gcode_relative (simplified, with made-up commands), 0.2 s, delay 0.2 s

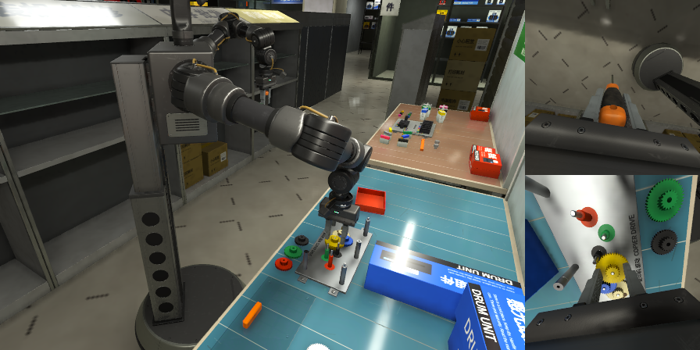R 471 -381 47, 0 0 -100, -74 67 0, 38. L 400 379 290, 0 0 -100, -69 -72 0, 33. Base. Camera 83 -1112 661, 18 87 -45, 98 -20 2

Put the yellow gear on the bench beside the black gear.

T1 G91 G1 X0.0 Y0.0 Z0.0 A0.0 B0.0 C0.0 S0.0
T2 G91 G1 X0.0 Y0.0 Z0.0 A0.0 B0.0 C0.0 S1.3
